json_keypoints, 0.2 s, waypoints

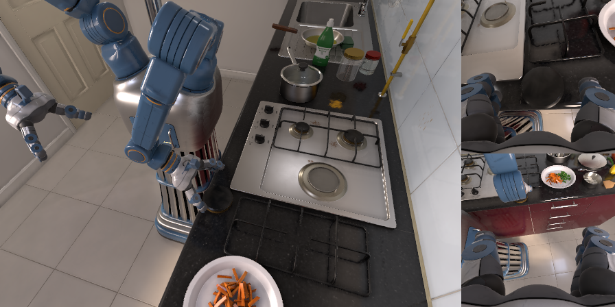R 432 -57 271, 9 77 -63, 98 -17 -6, 115, tips 0 -72 116, 15 70 117, -15 70 117. L 365 291 79, -7 77 -64, 99 0 -11, 114, tips 0 69 116, 15 -67 117, -15 -67 117. Camera 728 486 689, -62 -21 -76, -29 96 -3
{"right": {"points": [420.9, -149.6, 345.9, 365.9, -45.2, 275.1, 498.2, -68.0, 266.6], "thumb": [0.0, -71.6, 115.8], "index": [15.2, 70.4, 117.4], "middle": [-15.2, 70.4, 117.4]}, "left": {"points": [373.9, 199.3, 155.8, 431.8, 291.2, 71.7, 299.0, 291.2, 86.4], "thumb": [0.0, 68.9, 116.1], "index": [15.2, -67.3, 117.3], "middle": [-15.2, -67.3, 117.3]}}

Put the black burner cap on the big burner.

{"right": {"points": [420.8, -149.7, 345.8, 365.8, -45.3, 275.0, 498.2, -68.1, 266.5]}, "left": {"points": [374.0, 199.5, 156.1, 432.2, 291.2, 72.0, 299.4, 291.5, 86.6], "thumb": [0.0, 68.9, 116.0], "index": [15.2, -67.4, 117.3], "middle": [-15.2, -67.4, 117.3]}}
